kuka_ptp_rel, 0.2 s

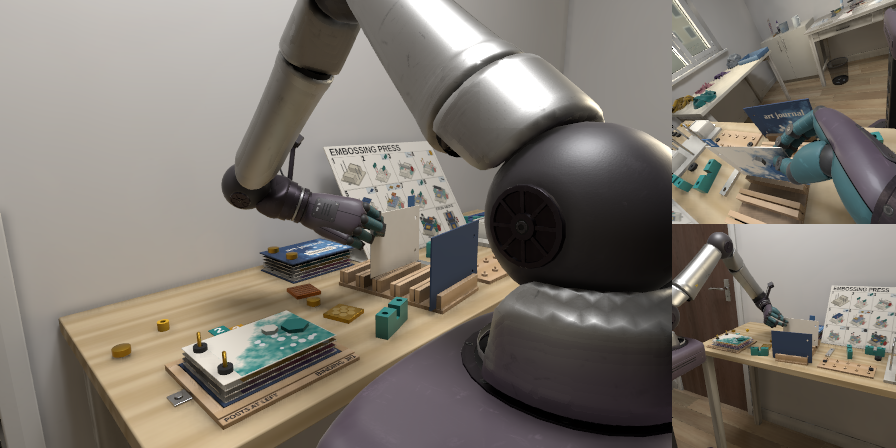R joints 15 50 10 85 -59 97 -145, 470 -268 131, 6 -87 -49, -100 -7 1, 0, tips 15 41 124, 24 52 125, 6 52 125, -10 40 63, -21 39 57. Torso joints 627. Base. Camera -23 296 298, 71 -67 -21, -69 -72 -3

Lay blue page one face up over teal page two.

PTP_REL {A1 -1.12, A2 -1.00, A3 -0.84, A4 0.33, A5 1.12, A6 0.72, A7 5.76}
SET_ring({ring_x 0.0, ring_y 0.0, ring_z -1.1})
SET_little({little_x 0.4, little_y 0.5, little_z -1.2})
